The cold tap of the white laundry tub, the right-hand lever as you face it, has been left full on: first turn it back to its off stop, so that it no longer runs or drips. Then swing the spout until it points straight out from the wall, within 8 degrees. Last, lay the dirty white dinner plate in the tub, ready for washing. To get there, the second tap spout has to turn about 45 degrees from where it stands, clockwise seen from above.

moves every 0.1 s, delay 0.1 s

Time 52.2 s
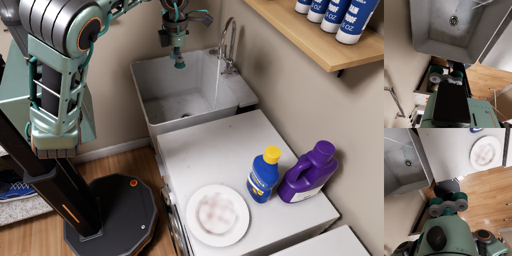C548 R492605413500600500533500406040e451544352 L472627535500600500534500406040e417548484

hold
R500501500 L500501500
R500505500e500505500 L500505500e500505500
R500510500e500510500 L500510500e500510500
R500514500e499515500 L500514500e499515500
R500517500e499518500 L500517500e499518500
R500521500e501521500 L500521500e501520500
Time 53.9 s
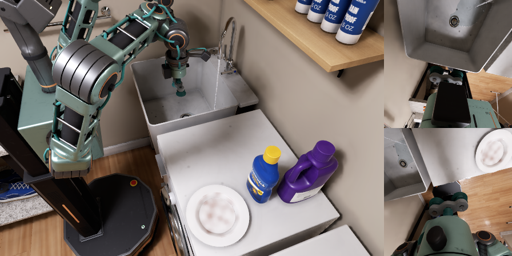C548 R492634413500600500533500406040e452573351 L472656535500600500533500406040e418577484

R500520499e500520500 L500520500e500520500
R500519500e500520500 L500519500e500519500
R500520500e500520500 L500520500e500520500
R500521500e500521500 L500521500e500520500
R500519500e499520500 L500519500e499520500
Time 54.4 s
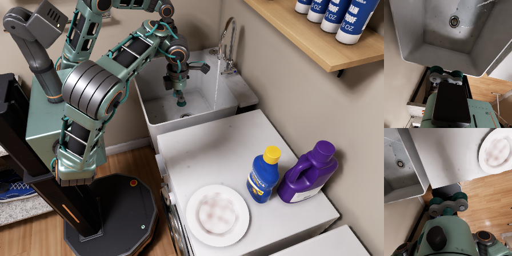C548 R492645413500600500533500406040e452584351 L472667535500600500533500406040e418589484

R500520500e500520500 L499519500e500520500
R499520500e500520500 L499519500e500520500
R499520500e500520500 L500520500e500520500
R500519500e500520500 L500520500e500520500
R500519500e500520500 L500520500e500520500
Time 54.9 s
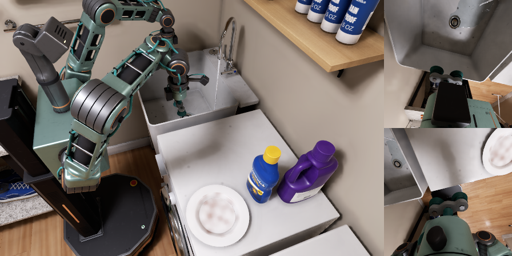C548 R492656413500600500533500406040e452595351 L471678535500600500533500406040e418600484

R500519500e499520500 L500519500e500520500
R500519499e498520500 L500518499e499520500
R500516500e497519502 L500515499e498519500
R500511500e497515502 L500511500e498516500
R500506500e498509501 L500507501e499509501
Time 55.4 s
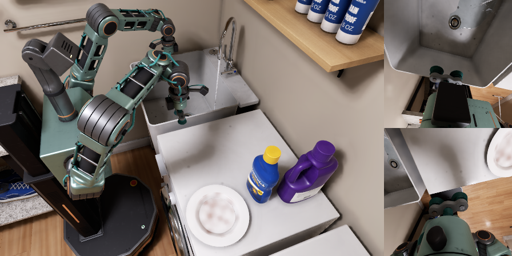C548 R492666413500600500533500406040e451606352 L472688535500600500533500406040e417610484

hold
hold
L510504498501500498500
L523508496502499494500
L535511495504499490500
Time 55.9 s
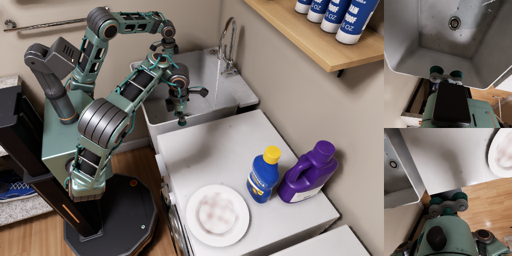C548 R492667413500600500533500406040e451606352 L475690535503600501534500406040e419612484

R500501500 L542513494506499487500
L540512494507498484500
L535510494508498482500
L527508496508498482500
L522507497508498482500
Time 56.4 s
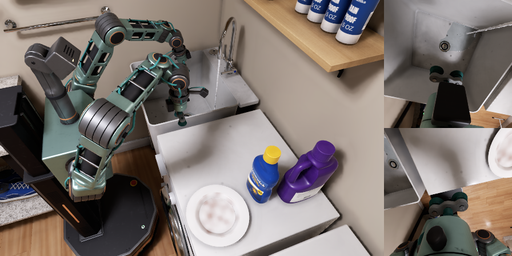C548 R492667413500600500533500406040e451606352 L495697532529595514537502407040e425615478

L518505497508498482500
L516504498508498482500
L514504498507498482500e500500494
L513504497507498483500e496497503
L513504498508498483500e498499505
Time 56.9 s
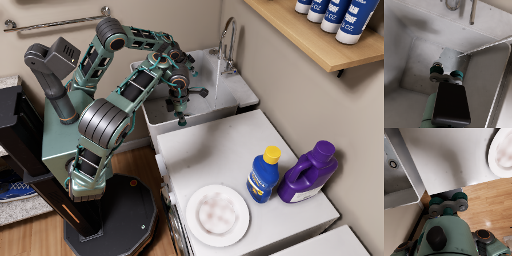C548 R492667413500600500533500406040e451606352 L505699531557577527541502409040e425616474

L513504498508498483500e505503501
L513504498508498483500e507505504
L514504498508499483500e509507506
L513505499507498483500e512510506
L512504498506498484500e512511507
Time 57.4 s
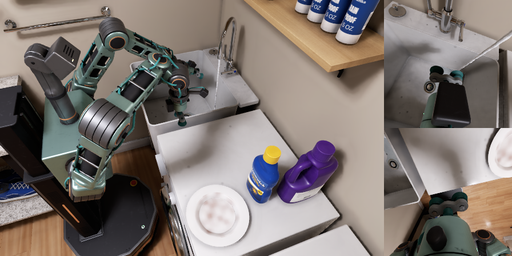C548 R492667413500600500533500406040e451606352 L513701530577550539544502410040e429619477

L509503498505499488500e511510504
L506502499504499491500e510509500
L503501499
L501500499501500499500
hold
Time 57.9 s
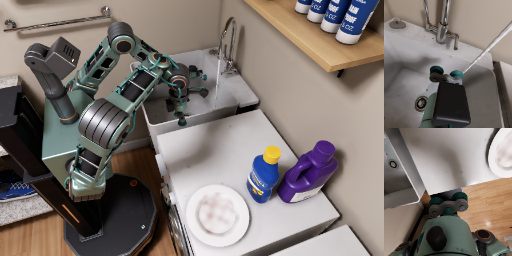C548 R492667413500600500533500406040e451606352 L516703529583534544546500411040e433622478

hold
L508506506501500499500
L516512512501499497500
L522518516501498497500
L527520519502498496500
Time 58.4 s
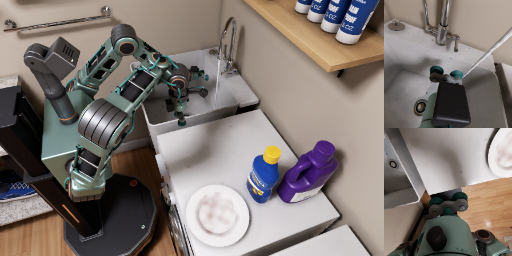C548 R492667413500600500533500406040e451606352 L521706532584531545547500412040e439629481

L528518519502498496500
L527514517502499497500
L526509514
L525503511501499499500
L521496509
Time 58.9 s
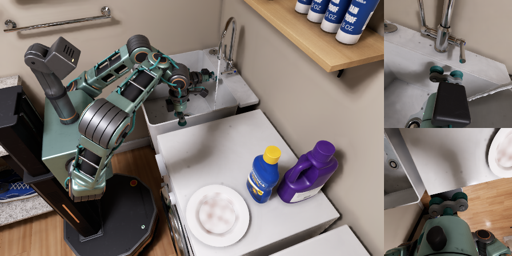C548 R492667413500600500533500406040e451606352 L536714542584526548549500413040e448643488

L516490506500499498500
L509484503501498497500
L505479501502498497500
L505476500502497497500
L508477501502497496500
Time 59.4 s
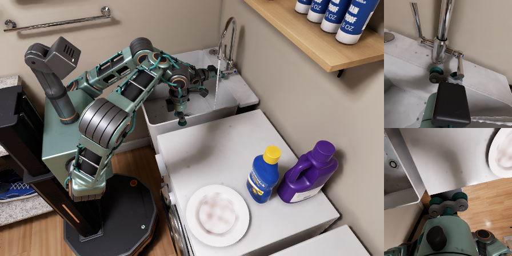C548 R492667413500600500533500406040e451606352 L543707545583522551552500415040e448643488

L511478502502497496500
L513480503503496496500
L515483504503496496500
L516485504502497496500
L516488504502497496500
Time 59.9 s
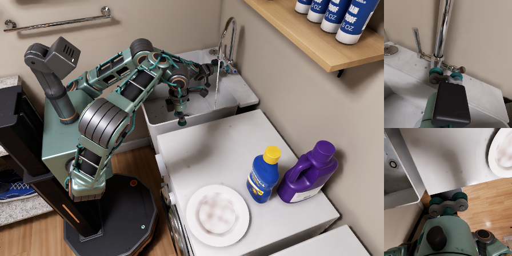C548 R492667413500600500533500406040e451606352 L549698547581514557558501418040e450646487

L516491504502496497500
L515494503501496498500
L512497503500497499500
L510497505501497500500
L511497504501497499500
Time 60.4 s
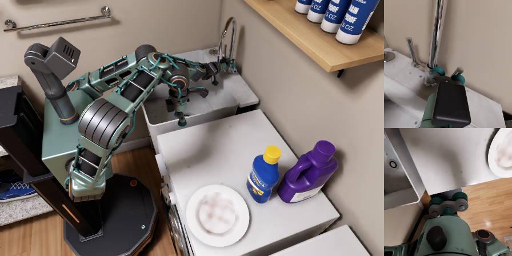C548 R492667413500600500533500406040e451606352 L556695548578510562562500422040e453653488

L511497504500497499500
L510498503500497499500
L506499502
L503499500
hold
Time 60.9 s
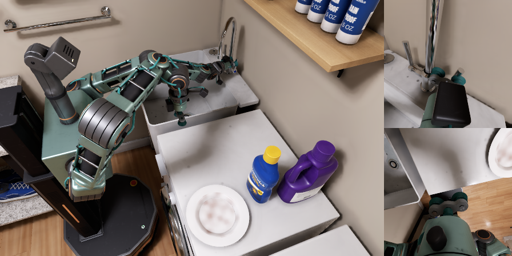C548 R491667413500600500533500406040e451606352 L560694550575508565565500424040e455658488

hold
L494498493
L486497484
L481496473
L478496465500500500500
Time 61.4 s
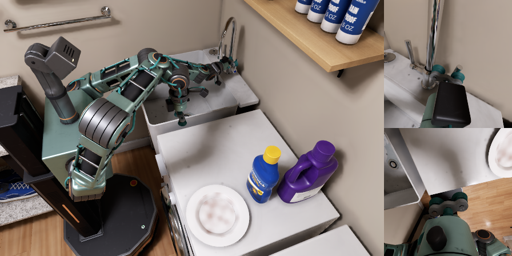C548 R492667413500600500533500406040e451606352 L556693545576508565565500424040e453651483

L484496457501501500500e490477487
L491496452501502500500e492484493
L495496450501502499500e493488493
L496493450501502499500e495491494
L497482455501502499500e493487493
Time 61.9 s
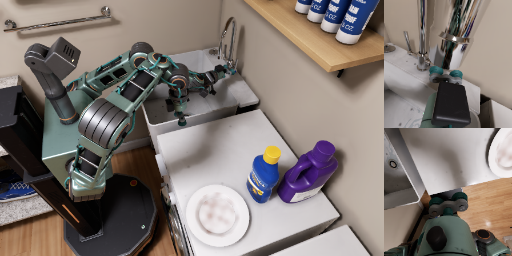C548 R492667413500600500533500406040e451606352 L549691520578506563563500422040e449641478

L498471463501502499500e490483488
L498462477
L499456488
L499455497
L498459502
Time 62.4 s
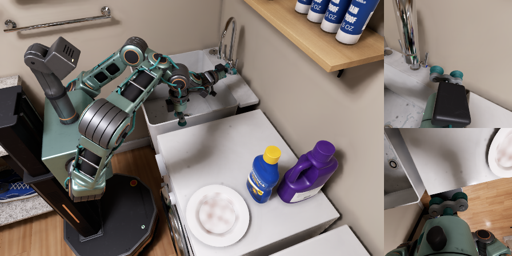C548 R492667413500600500533500406040e451606352 L548672506579504561561500421040e442631473

L493473508
L488488513
L483496516
L480499516
L478499516
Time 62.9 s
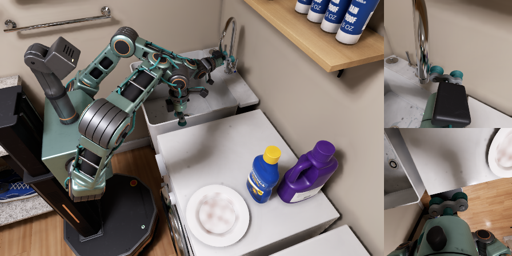C548 R492667413500600500533500406040e451606352 L542662512579505561561500421040e434623478

L478500516
L479500518
L480500520
L481500520
L482499521
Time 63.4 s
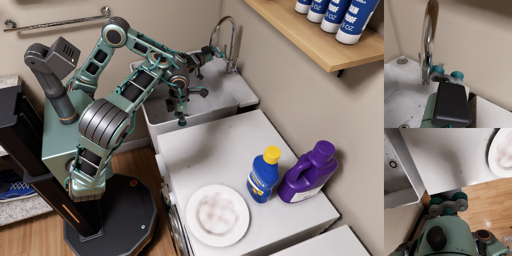C548 R492667413500600500533500406040e451606352 L530662522579504561561500421040e426617484

L484500522
L486500522
L489500521
L491499518
L493499516
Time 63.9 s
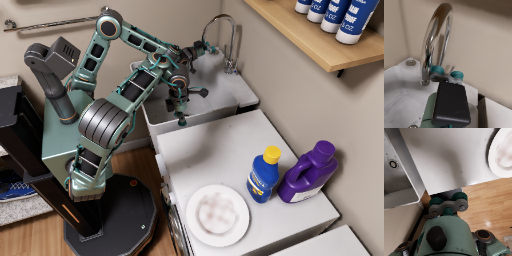C548 R492667413500600500533500406040e451606352 L523662533579504561561500421040e420614492

L494500513
L496500508
hold
hold
hold
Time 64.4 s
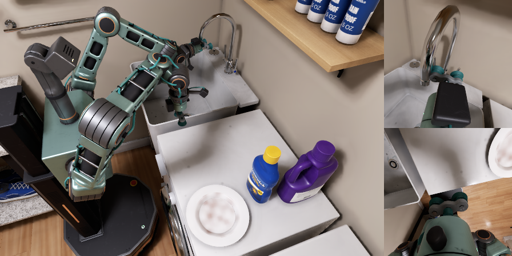C548 R492667413500600500533500406040e451606352 L521662538579505561561500421040e418614494

R504503491500501500500 L503500489
R509507481 L505500477499501501500
R515511470500502500500 L504501466497501504500
R518514462500503500500 L500503462495500508500
R519515459500504500500 L494506470493500512500
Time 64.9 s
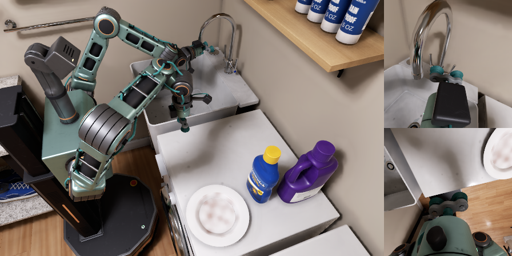C548 R497671403500600500531500405040e453608343 L522663527579510560560500420040e419612487

R519515459500504500500 L488508482491501514500
R519515459500504499500 L485508488490502515500
R519516459499503499500 L485508488489502515500
R520516458499503500500 L485508487490501516500
R521516458500504500500e507512479 L486508486490501516500
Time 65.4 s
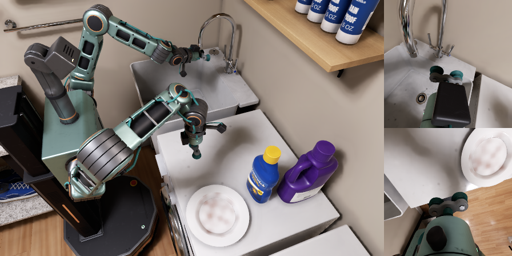C548 R507680380500600501524501403040e455613330 L515667517574541554558502419040e410608488

R520517458500504499500 L486508487490501515500
R520519459499503499500 L486508487490501515500
R519521461499503500500 L485508488490501515500
R518523463500503500500 L485508488490501515500
R517525466 L486508487490502515500
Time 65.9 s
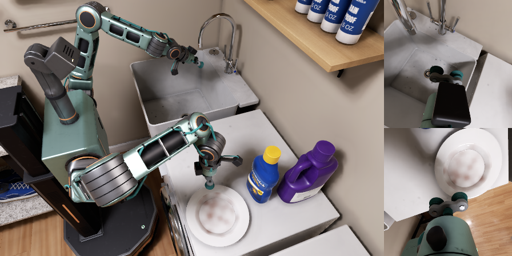C548 R518691357500600501518501402040e459620319 L507672510558569542556503417040e405606490

R515526469499501499500 L486508487490502515500
R511523477 L485508488490501516500
R507516487 L485508488490501516500
R503508494 L485508487490501515500
L485508487490501515500
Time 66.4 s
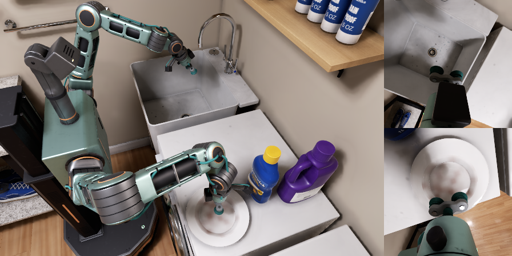C548 R524703344500600500516500401040e463625314 L499676502536590525552503415040e406607491

L485508488490501515500
L486509488490501515500
L486508488490501515500
L487507488491501514500
L490506491493501510500
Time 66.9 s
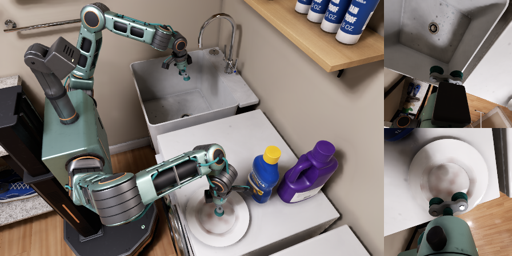C548 R524703344501600500516500401040e462625314 L491681495509599507550501413040e410609492

L493504495495501507500
L496502498497500504500
hold
hold
R501511500500500500460 L500500500
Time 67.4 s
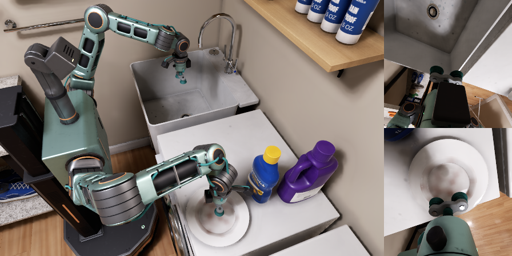C548 R524703344501600500516500401040e462625314 L488682493501600500549500413040e412610493

R501523500e509513493
R501530499
R501533499
R501528500
R500521501
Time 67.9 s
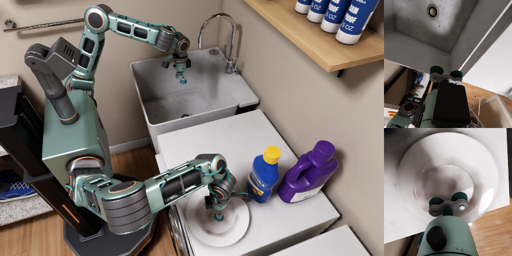C548 R525717344500600500516500401000e468633311 L488682493501600500549500413040e412610493

R500514500
R500509500
R499505500
hold
hold
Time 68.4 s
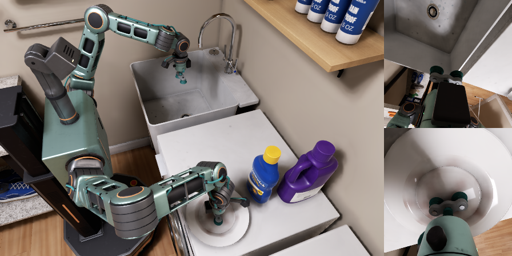C548 R525723344500600500516500401000e470635311 L488682493501600500549500413040e412610493

hold
R500489501
R498478506
R493475520
R489477535
